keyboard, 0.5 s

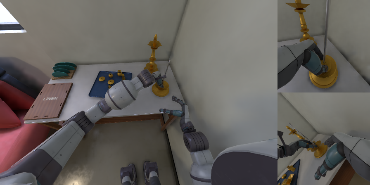R 201 560 290, -66 35 66, 73 8 68, 119, tips 21 -14 152, 30 130 154, 6 130 155. L 184 573 479, 54 84 -3, -5 -1 -100, 10, tips 23 -37 153, 24 -79 154, 9 -56 79. Camera 650, 0 82 57, 100 0 0

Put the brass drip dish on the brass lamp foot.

L> f5 z4 thumb -1 17 4 index -2 -16 4
